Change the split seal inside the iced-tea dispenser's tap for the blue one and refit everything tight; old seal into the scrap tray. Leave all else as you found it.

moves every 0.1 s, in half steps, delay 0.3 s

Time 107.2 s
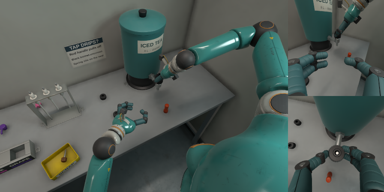C551 R522646397471584546579494561031t500475645i512521645m488525646e610582390 L495645349544526586589500455036t500527630i512474630m488474631e463656230

R502506504500618498500e396478480
R504504504500614498500e409452471
R504504504500600498500e433458472
R506504505500578500500e454476481
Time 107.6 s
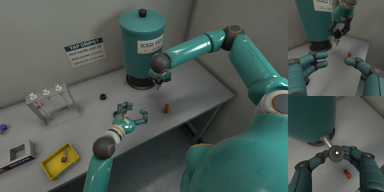C551 R522647397514585551598495481031t500474645i512521645m488525646e584586390 L495645349544526586589500455036t500527630i512474630m488474631e463657230

R508502503500542500500
R508502501
hold
hold
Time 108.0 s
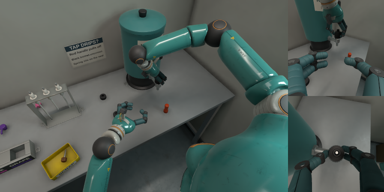C551 R522647397545585527558495419031t500475645i512521645m488525646e567578385 L495645350544526586589500455036t500527630i512474630m488474631e463657230

R506502501t500522492i500487496m500480493
R502500500t500507498i500496499m500494498
Rt500499500i500501500m500501500
R502500500t500498500i500502500m500502500
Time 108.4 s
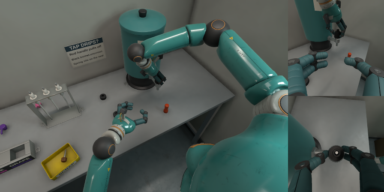C551 R522647397546585526557495418031t500474645i512521645m488525646e567578385 L495645350544526586589500455036t500527630i512474630m488474631e463657230

Rt500497500i500503500m500503500
R500500500500498502500t500496500i500506500m500504500
R502500500503482506500t500494500i500510501m500506500
R504500498507460511500t500496500m500504500
R506500497503430508500
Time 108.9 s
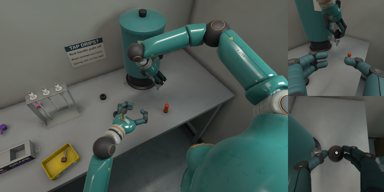C551 R522647397546585526557495418039t500470645i512524646m488528646e567578385 L495645350544526586589500455036t500527630i512474630m488474631e463657230

R506500497497404506500e573476514
R506500497494392503500
R506500497492390501500
R508502499492390499500
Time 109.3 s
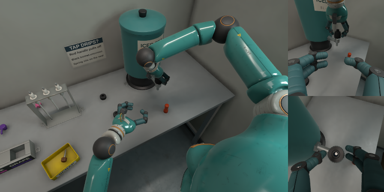C551 R522647397522587545589500455048t500467645i512532646m488532646e579574387 L495645349544526586589500455036t500527630i512474630m488474631e463657230

R508500501492392499500e609494498
R506500503494398497500e594488491
R504500502494404497500
R504500504494410495500
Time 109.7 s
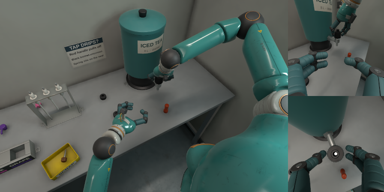C551 R523647397484589543594500534049t500466645i512532646m488532646e601572389 L495645350544526586589500455036t500527630i512474630m488474631e463657230

R504502504496418496500
R502500504498420498500
R500500504498420496500
R500498504498420496500
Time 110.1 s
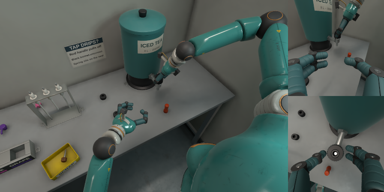C551 R523647397465591522552500585049t500466645i512532646m488532646e615572386 L495645349544526586589500455036t500527630i512474630m488474631e464656230

R500500504499420494500
R497500506501414494500e481522510
R496500504503410494500i500499500m500499500e474542515
R498500502502414496500t500504500i500495500m500495500
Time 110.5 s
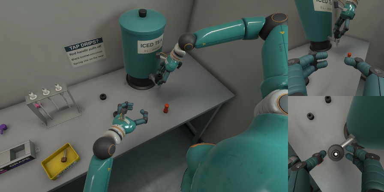C551 R523646398461592502504500600049t500466645i512532646m488532646e617573386 L495645349544526586589500455036t500527630i512474630m488474631e463656230

R498498502502422496500
R498500500502444498500t500504500i500495500m500495500
Rt500504500i500495500m500495500
R502500500500512500500t500504500i500496500
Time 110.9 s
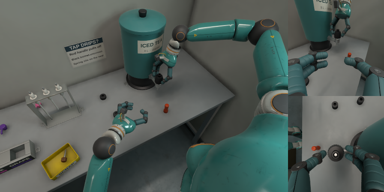C551 R523646398470594481444499583045t500468645i512530647m488530646e612579389 L495644350544526586589500455036t500527630i512474630m488474631e463656230

R502502498500544498500t500504500m500500501
R502502498500568498500t500506499i500495499m500494499
R502502496500584500500t500518494i500486496m500484495
R502502496500592500500t500523491i500482494m500479493
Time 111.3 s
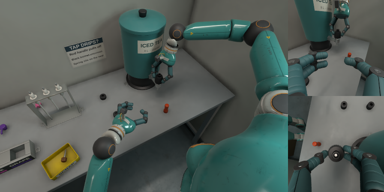C551 R523646398473594479437499578037t500472645i512526647m488527647e609581390 L495645350544526586589500455036t500527630i512474630m488474631e463656230

R502502496500592500500t500517494i500487496m500486495
R500500496500590500500t500518494i500486496m500484496
R500500498500590500500t500519493i500485495m500484495
R500500498500590500500t500521493i500483495m500482495e475490503
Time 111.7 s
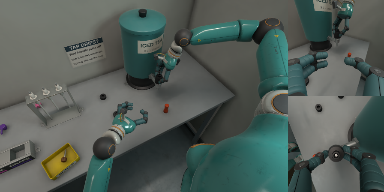C551 R523647397466594502502499600033t500474645i512524646m488525646e616577388 L495645349544526586589500455036t500527630i512474630m488474631e463656230

R498502498500594500500
R498502498498598500500
R498500498498602500500t500520493i500486495m500484495
R496502500500606500500t500519494i500487496m500485496
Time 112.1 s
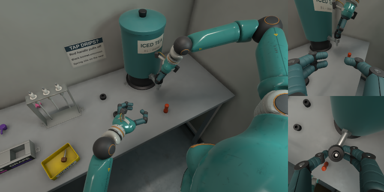C551 R523647397472594520557499582033t500474645i512523646m488524646e613576388 L495645349544526586589500455036t500527630i512474630m488474631e463656230

R496502502502608500500t500518494m500486496e423502503
R496500502500608500500i500488497
R496500504500608500500t500517495m500487496
R497500506500608500500
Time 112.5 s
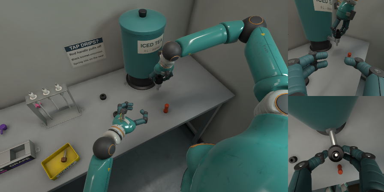C551 R522647397496594534599500510033t500473645i512523646m488524647e596577390 L495645349544526586589500455036t500527630i512474630m488474631e463656230

R497500506502608500500e444506494
R499502508502608500500t500516495i500489497
R499502508500600500500
R501500508500586502500m500487496
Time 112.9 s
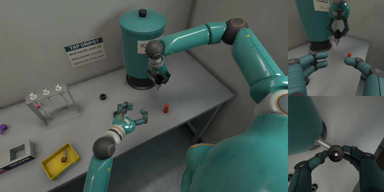C551 R522647397522594526576500436034t500473645i512523646m488525647e582579389 L495645349544526586589500455036t500527630i512474630m488474631e463656230

R501500506502560502500
R502500504500530500500
R502500502500508500500
hold
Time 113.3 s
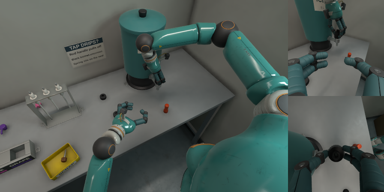C551 R522647398532594510528500404034t500474645i512524647m488525647e577581388 L495645349544526586589500455036t500527630i512474630m488474631e463656230

hold
R502500502t500508498i500494498m500493498
R500500502500500500500t500501500i500499500m500499500
Rt500499500i500501500m500501500
R500500500500496500500t500497500i500502500m500502500
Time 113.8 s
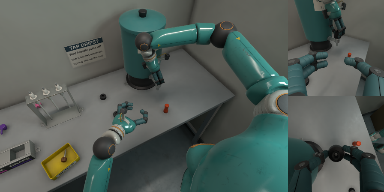C551 R522647398533594507521500402034t500474645i512524647m488525647e576581388 L495645350544526586589500455036t500527630i512474630m488474631e463656230

R502500500500472502500t500496500i500503500m500503500
R504502500500444502500t500494500i500507500m500506500
R504500498500418500500t500496500m500506500
R503500494500400500500m500504500e536482504
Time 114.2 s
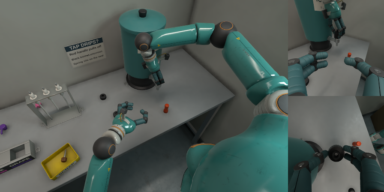C551 R522647398533594510529500404040t500471645i512527647m488528647e577581388 L495645350544526586589500455036t500527630i512474630m488474631e463656230

R503500494500394500500m500501500
R504500496498394500500
R504502498498394500500
R504500498500394500500
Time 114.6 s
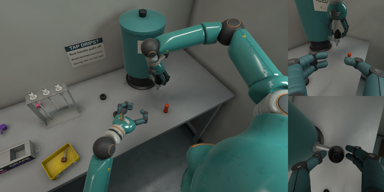C551 R522647397521594527578501437048t500467645i512532647m488533647e582579389 L495645350544526586589500455036t500527630i512474630m488474631e463656230

R506500499500394500500
R506500501498394500500e575488494
R504500500498394500500
R504500502500398500500
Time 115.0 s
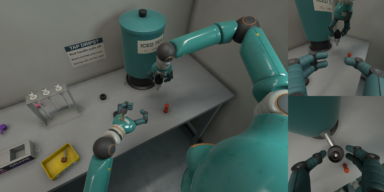C551 R523647397492594534598500521049t500467645i512533647m488533647e599578390 L495645350544526586589500455036t500527630i512474630m488474631e463656230

R504502502500402500500
R502500504500408500500
R502498504500410500500
R502500504500410500500
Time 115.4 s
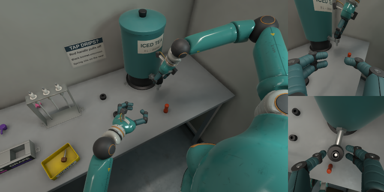C551 R523647397473594522564500577049t500467645i512533647m488533647e610576388 L495645349544526586589500455036t500527630i512474630m488474631e463656230

R500500504500410500500e498504502
R500500504500408500500
R498500504500406500500t500502500i500497500m500497500e479538512
R498498504500414500500t500505500i500495500m500495500
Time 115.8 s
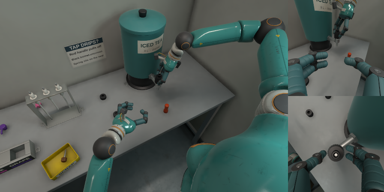C551 R523647398466594498494500600049t500467645i512533647m488533647e615577388 L495645350544526586589500455036t500527630i512474630m488474631e463656230

R500502502500428500500i500495500m500495500
R498498502500454502500t500505500i500495500m500495500
R500500500t500505500i500495500m500495500
R500500498502518500500t500506499i500495499m500495499
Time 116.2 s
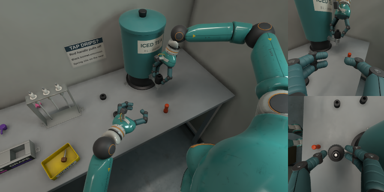C551 R523647398473594479437499577041t500470645i512529647m488529647e610584390 L495645350544526586589500455036t500527630i512474630m488474631e463656230

R502502498502550498500t500517494i500487496m500487496
R502502498500572498500t500527489i500480493m500478493
R502502498500586500500t500525490m500479493
R502500496500592500500
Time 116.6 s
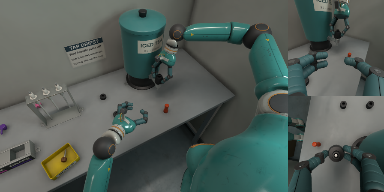C551 R523647398472594480439499579036t500473645i512525647m488527647e610584390 L495645350544526586589500455036t500527630i512474630m488474631e463656230

R502500496500592500500t500521493i500485496m500483495
R500500498500590500500t500522492i500484495
R500500498500590500500t500521493
R500500498500590500500t500520493i500486496m500484495e473496505
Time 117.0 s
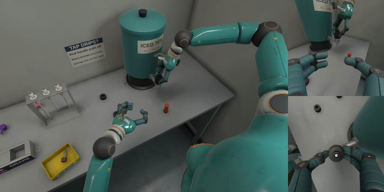C551 R523647397466594503506499600033t500474645i512524646m488525646e616581388 L495645349544526586589500455036t500527630i512474630m488474631e463656230

R500502498500594500500t500519494i500487496m500485496
R498502498500600500500
R498500500500604500500
R498500500500606500500e429502506
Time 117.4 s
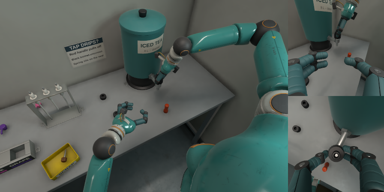C551 R523647397474594524567500574033t500474645i512524646m488525646e611580389 L495645349544526586589500455036t500527630i512474630m488474631e463656230

R496502502500608500500t500519494m500486496
R496502502500608500500
R498500504500608500500t500518494i500489497
R498500504500608500500m500487496
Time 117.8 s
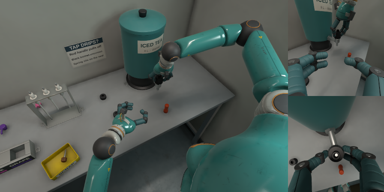C551 R522647397494594534599500516033t500474645i512524646m488525646e600581390 L495644350544526586589500455036t500527630i512474630m488474631e463656230

R497500506500608500500t500517494
R499500506500606500500e455506493
R499500506500596500500
R501500506502580500500
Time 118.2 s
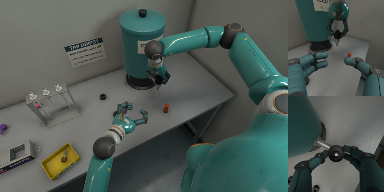C551 R522647397520594527580500440033t500474645i512524646m488525646e585584390 L495645349544526586589500455036t500527630i512474630m488474631e463656230

R502500504502554500500
R502500502500524500500
R502500502t500518494i500487496m500485495
hold
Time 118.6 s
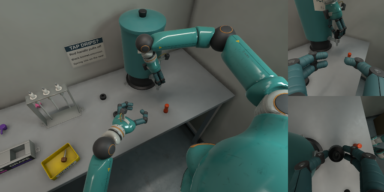C551 R522647398533594509527500404033t500474645i512524646m488526646e577586389 L495645350544526586589500455036t500527630i512474630m488474631e463656230

Rt500517495i500488497m500486496
Rt500508498i500494499m500493499
R500500500t500499500i500501500m500500501
R500500500500500500500t500498500i500502500m500502500
Rt500497500i500503500m500503500
R500500500500482500500t500497500i500504500m500504500
R502500500500454502500t500495500i500506500m500505500
R502500498500428502500
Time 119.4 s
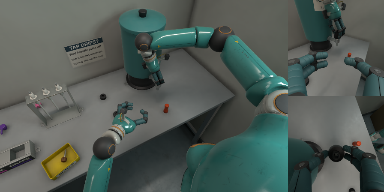C551 R522647398534594507521500402037t500472645i512526647m488527647e576586389 L495645350544526586589500455036t500527630i512474630m488474631e463656230

R502502496500408500500
R505502494500396500500
R504500496500394500500
R504498496498394500500
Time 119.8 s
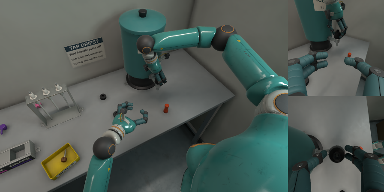C551 R522647398529594517549501413046t500468645i512531647m488532647e579585389 L495645350544526586589500455036t500527630i512474630m488474631e463656230

R504500496498394500500e566484504
R506500499500394500500
R506500501500394500500
R504498502498394500500
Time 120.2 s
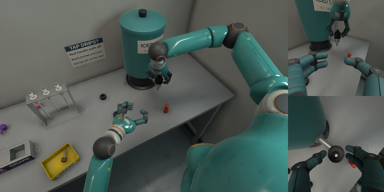C551 R522647397505594534599501483048t500467645i512532647m488533647e594582391 L495645350544526586589500455036t500527630i512474630m488474631e463656230

R504502502498396500500
R504500502500400500500e556486488
R504500502500406500500
R502498504500410500500
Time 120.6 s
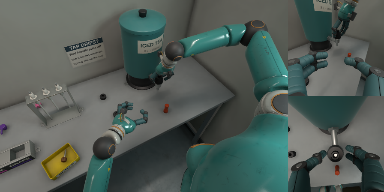C551 R523647397482594530586500550048t500467645i512532647m488533647e606581390 L495645349544526586589500455036t500527630i512474630m488474631e463656230

R502502504500410500500
R500500504500410500500
R500500504500408500500
R498500504500406500500
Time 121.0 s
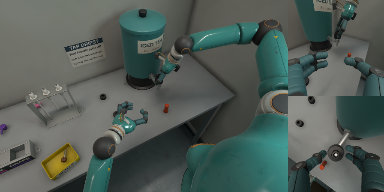C551 R523647397467594509525500597048t500467645i512532647m488533647e616580388 L495645349544526586589500455036t500527630i512474630m488474631e463656230

R498500504500410500500t500504501i500495500m500495500
R498500504500422500500
R500500502500442500500t500505500i500495500m500494500
R500500500500470500500t500505500i500495500m500494500
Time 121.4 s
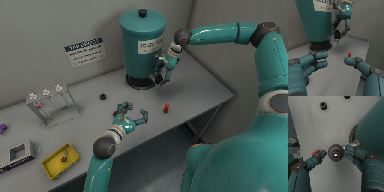C551 R523647398468594486459499591048t500467645i512532647m488533647e612584389 L495645349544526586589500455036t500527630i512474630m488474631e463656230

Rt500507498i500495499m500494499
Rt500517494i500487496m500487496
Rt500526490i500481494m500480493
R500500500502512500500t500522492i500484495m500482494
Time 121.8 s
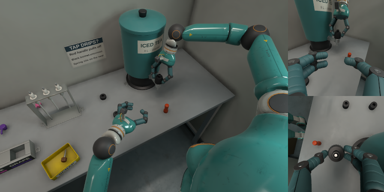C551 R523647398475594476430500572037t500472646i512526647m488527647e608586390 L495645350544526586589500455036t500527630i512474630m488474631e463656230

R502500498502540500500t500517495i500488497m500486496
R502500498502564500500t500516495
R502500498500582500500t500515495i500489497m500487496
R502500496500590500500m500488497
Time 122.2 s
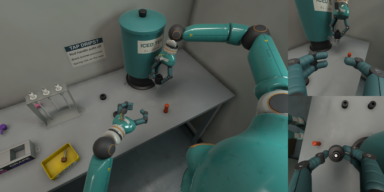C551 R523647398473594479436499576033t500474645i512524646m488525646e609585390 L495645350544526586589500455036t500527630i512474630m488474631e463656230

R502500496500592500500t500515496
R500500498500590500500t500517494i500487496m500486496
R500500498500592500500t500519493i500486496m500484495
R500500498500592500500t500521493i500485496
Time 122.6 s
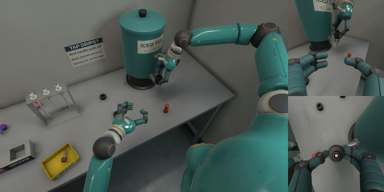C551 R523647397466594498491499600034t500474645i512525646m488526646e616582388 L495645349544526586589500455036t500527630i512474630m488474631e463656230

R498500498500596500500t500520493i500486496
R498500498500600500500
R498500500500602500500t500519494i500487496m500485496e441506509
R498500500500606500500
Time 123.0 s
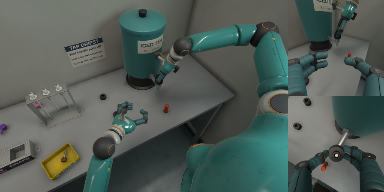C551 R523648397473594522563499578033t500474645i512524646m488525646e612582389 L495645349544526586589500455036t500527630i512474630m488474631e463656230

R498500502500608500500
R498500502500608500500
R498500504500608500500t500518494i500489497m500487496e428508498
R498500504500608500500t500517494
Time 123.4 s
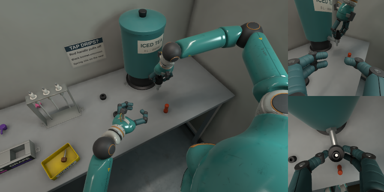C551 R522648397493594534598500521033t500474645i512524646m488525646e601583391 L495645349544526586589500455036t500527630i512474630m488474631e463656230

R498500504500608500500t500517495
R499500506500608500500
R499500506500602500500e461494491
R501500506500588500500
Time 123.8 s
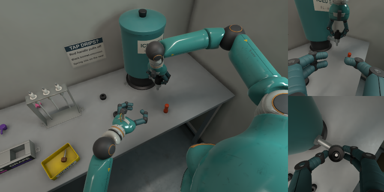C551 R522648397521594527578501437033t500474645i512524646m488525647e584587390 L495645349544526586589500455036t500527630i512474630m488474631e463656230

R500500498500484500500e506506503
Rt500514495i500492497m500482495
hold
R494500495
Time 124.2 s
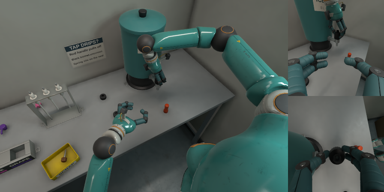C551 R523648398530594516547500412032t500476645i512522646m488528647e579587389 L495645350544526586589500455036t500527630i512474630m488474631e463656230

hold
R494500495498500502500t500518494i500490497m500481495
R491500493498506504500t500527488i500482494m500474491
R489500491498512504500t500530486i500480493m500472490
R489500491498516504500t500531485i500479492m500470489
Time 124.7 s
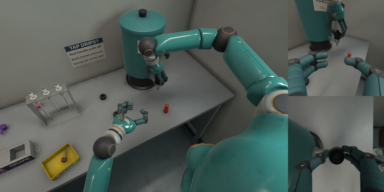C551 R523648398529594519554501416032t500475645i512522646m488527646e580587390 L495645350544526586589500455036t500527630i512474630m488474631e463656230

R489500493498520502500e488492497
R489500493498522502500e487484494
R489500493498522504500e488492497
R487500492500522504500e490498497
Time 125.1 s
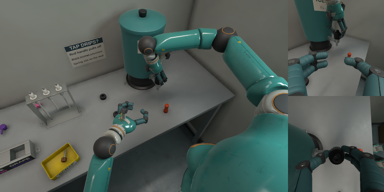C551 R523648398530594516546501411031t500476645i512521646m488527646e580588390 L495645350544526586589500455036t500527630i512474630m488474631e463656230

R487500492500524502500
R487500492500524504500
R498500498500500500500t500530486m500468488
R496500498
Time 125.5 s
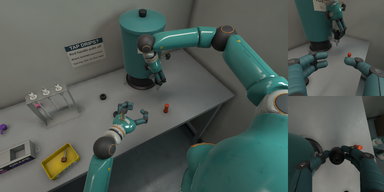C551 R523648398532594511532500405030t500476644i512521646m488527647e578586389 L495645350544526586589500455036t500527630i512474630m488474631e463656230

hold
hold
hold
R496500498500498502500t500527488i500483493m500471489 L515506510500502500500
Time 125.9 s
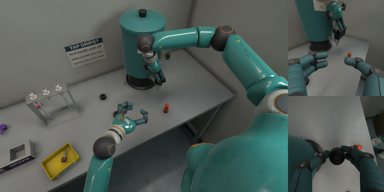C551 R523648398534593511530500405030t500477644i512520646m488528647e577586389 L495645349544526586589500455036t500527630i512474630m488474631e463656230

R496500498500494502500t500513496i500492498m500486497 L534512520500504500500
Rt500499500i500501500m500501500 L553520530498508502500
Rt500498500i500502500m500502500 L564526538498510502500
Rt500497500i500503500m500503500 L571528544498510502500
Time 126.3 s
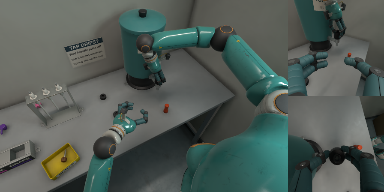C551 R523648398534594511532500405030t500477644i512520646m488527647e578586389 L497646351545526586589500454036t500527630i512474630m488474631e465657232

R496496498t500497500i500503500m500503500 L575530545498510502500
R496476498t500491500i500512500m500508499 L575530545498510502500
R498454498i500514500m500505499e502462496 L576532543498510502500
R510436501500494500500i500510500m500502499e511444495 L568536540498510504500
